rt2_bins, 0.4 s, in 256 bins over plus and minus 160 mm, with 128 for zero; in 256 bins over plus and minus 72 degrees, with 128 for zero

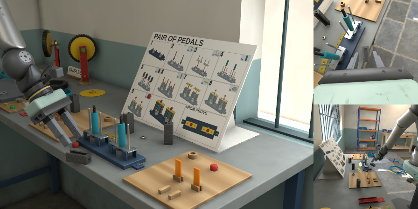R 392 -190 823, 28 -55 -79, -89 -45 0, 42. Camera -54 -1015 1196, 63 71 -30, 75 -67 -1

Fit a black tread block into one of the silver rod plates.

0 128 129 111 128 128 127 159
